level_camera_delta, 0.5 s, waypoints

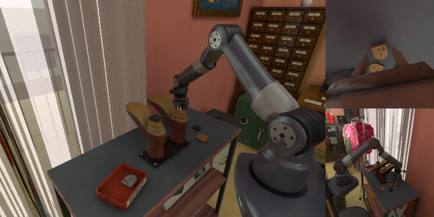R 102 529 915, 0 100 0, 69 0 72, 60. Camera 570, 1 45 89, 100 -3 0

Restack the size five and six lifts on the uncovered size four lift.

R500526500500499501460
